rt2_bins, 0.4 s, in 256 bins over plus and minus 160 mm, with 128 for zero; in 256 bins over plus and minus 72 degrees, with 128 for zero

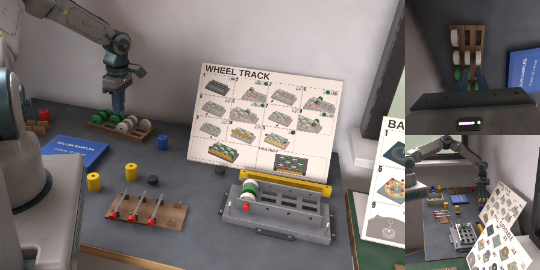R 620 -196 85, -1 0 -100, -88 48 1, 20. Base. Camera -526 -219 648, 85 -20 -50, -19 -98 7

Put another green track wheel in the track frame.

0 145 140 120 128 127 120 208 128 128 128
